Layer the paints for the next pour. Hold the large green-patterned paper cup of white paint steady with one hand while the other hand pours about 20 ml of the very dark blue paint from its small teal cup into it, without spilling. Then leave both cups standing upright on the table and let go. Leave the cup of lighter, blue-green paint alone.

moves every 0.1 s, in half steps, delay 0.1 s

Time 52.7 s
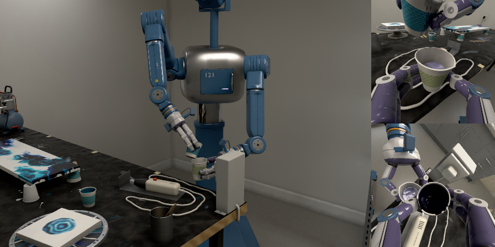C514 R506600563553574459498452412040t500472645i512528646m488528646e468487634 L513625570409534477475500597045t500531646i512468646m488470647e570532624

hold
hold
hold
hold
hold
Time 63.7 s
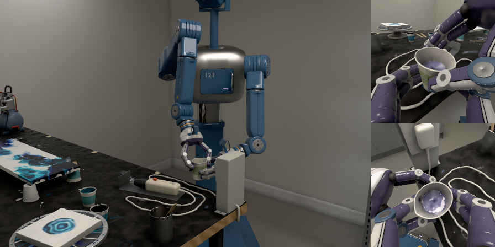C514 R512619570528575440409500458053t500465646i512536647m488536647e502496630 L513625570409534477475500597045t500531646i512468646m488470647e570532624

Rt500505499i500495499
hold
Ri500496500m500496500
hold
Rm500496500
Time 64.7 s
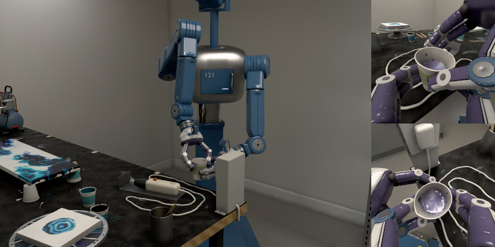C514 R512619570528575440409500458051t500466645i512533646m488534646e502496630 L513625570409534477475500597045t500531646i512468646m488470647e570532624

Lt500497499i500503500m500502500
Lt500503500i500497500m500496500
Lt500509500i500492500m500490500
Lt500510500i500491500m500489500
Lt500509500
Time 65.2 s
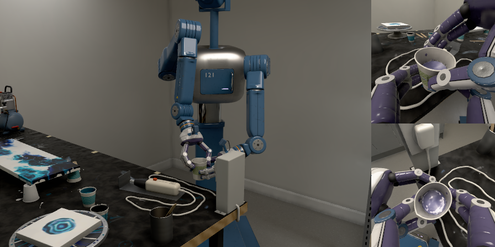C514 R512619570528575440409500458050t500466645i512533646m488534646e502496630 L513625570409534477475500597055t500536646i512464646m488465647e570532624

Lt500504500
hold
hold
L504494509
L512490511
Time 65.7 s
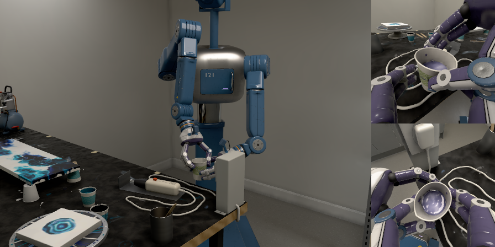C514 R512619570528575440409500458050t500466645i512533646m488533646e502496630 L513625570409534477475500597066t500542646i512459646m488459647e570531624

Rt500505499i500496499m500496499 L529484514
L544480516
R495492504 L560474520
R487484507500502500500 L571470524
R468472512500506500500 L574468523
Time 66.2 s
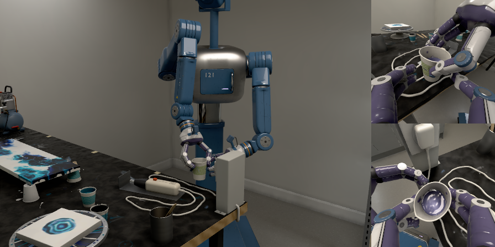C514 R511618570528575440409500459049t500466645i512533646m488533646e500495630 L524621573409534477475500597066t500542646i512459646m488459647e579524623

R450464515500510500500 L570470523
R429458515500518500500 L555476520
R414458518500526500500 L542482515
R409464520500532500500 L525488509
R406472520499538502500 L510494506
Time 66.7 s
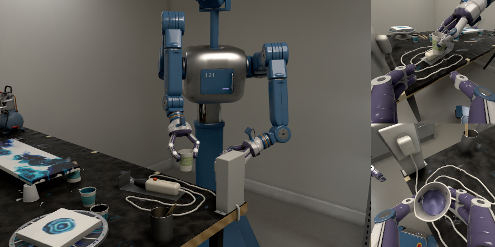C514 R496610572520575437405500470049t500466645i512532646m488533646e484487633 L539616577409534477475500597066t500542646i512459646m488459647e590519624

R407478519499540502500 L502496505
R405482518499542502500
R402486518500542500500 L498498503498500499500
R401490520499542502500 L498498503
R399496521501542503500
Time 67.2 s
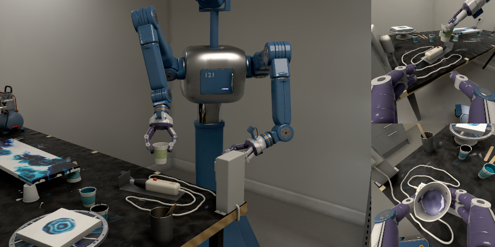C514 R470604577496575434400501508049t500467645i512532646m488533646e449485642 L540615577409534477475500597066t500542646i512459646m488459647e591518624

R397498520501542503500
R394504521501542503500
R393508522501544503500
R391516521501544503500
R394524521501542503500
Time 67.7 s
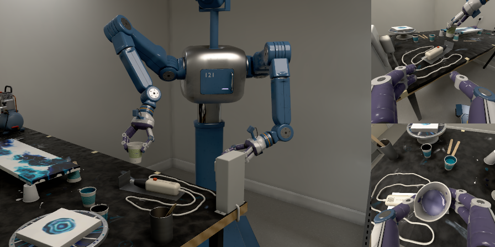C514 R445606581473575440409501542049t500467645i512532646m488533646e422498653 L540615577409535477476500597066t500542646i512459646m488459647e591518624

R396536522501542503500
R398546523501542503500
R408554521501536503500
R417560520499532502500
R436556516499524502500
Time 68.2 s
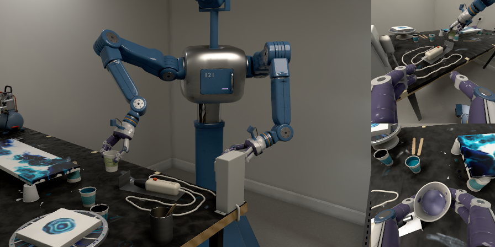C514 R421619585454575453428501570049t500467645i512532646m488533646e415511653 L540615577409535477475500597066t500542646i512459646m488459647e591518624

R455548511501518503500
R474534510501510503500
R486522508
R491512508500502500500
Ri500497500m500497500
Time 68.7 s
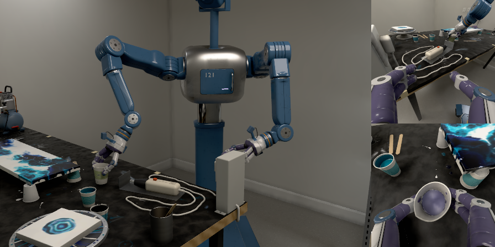C514 R414630586449575457436500577049t500467645i512532646m488533646e420514645 L540615577409535477475500597066t500542646i512459646m488459647e591518624

R493498508t500502500i500499500m500499500
Rt500499500i500501500m500501500
Rt500497500i500502500m500502500
Rt500495500i500504500m500505500
R495496509t500488500i500512500m500511500
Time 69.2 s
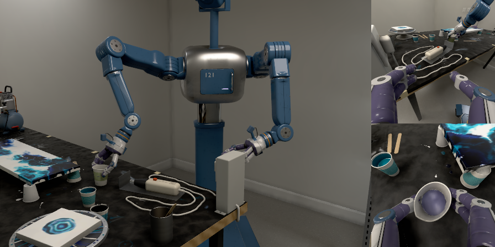C514 R414630586449575458437501578053t500464645i512534646m488534646e420514644 L540615577409535477475500597066t500542646i512459646m488459647e591518624

Rt500490500i500510500
hold
hold
hold
hold
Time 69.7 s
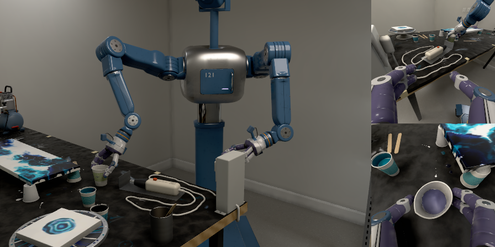C514 R414630586449575458437501578073t500454645i512544646m488544646e420514644 L540615577409535477475500597066t500542646i512459646m488459647e591518624

hold
hold
hold
R492496507
hold
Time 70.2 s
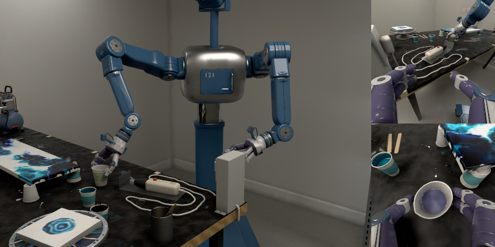C514 R414630586449575458437501578073t500454645i512544646m488545646e420514644 L540615577409535477475500597066t500542646i512459646m488459647e591518624

R492496507
hold
hold
hold
hold
